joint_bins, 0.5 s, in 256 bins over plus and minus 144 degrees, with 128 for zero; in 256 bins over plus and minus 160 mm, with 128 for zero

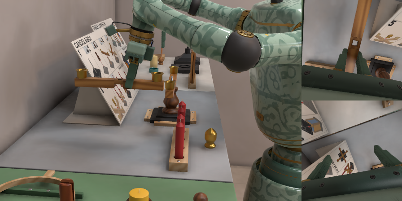R joints 129 62 -96 102 -121 125 -73, 517 -339 201, 0 0 -100, -94 34 0, 110. L joints 106 31 -73 85 -140 118 -2, 638 159 169, 22 -6 -97, -25 -97 0, 23. Torso joints 171. Base. Camera 732 1191 432, -14 -95 -29, -99 14 1

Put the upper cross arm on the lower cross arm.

128 128 128 128 128 128 128 254 131 127 129 145 128 136 142 0 128 128 128 128
